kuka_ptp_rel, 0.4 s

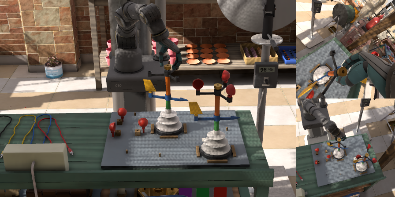R joints 0 45 38 40 -4 91 -64, 527 193 1157, 0 -22 -97, -1 97 -22, 33, tips 13 16 104, 18 62 106, 3 63 105. Torso joints 587. Base. Camera 2282 200 1891, -89 -4 -45, -3 100 -3

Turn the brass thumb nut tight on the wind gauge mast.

PTP_REL {A1 -0.23, A2 0.25, A3 -0.04, A4 -0.54, A5 -0.13, A6 0.48, A7 -0.62}
GRIP(34.0)
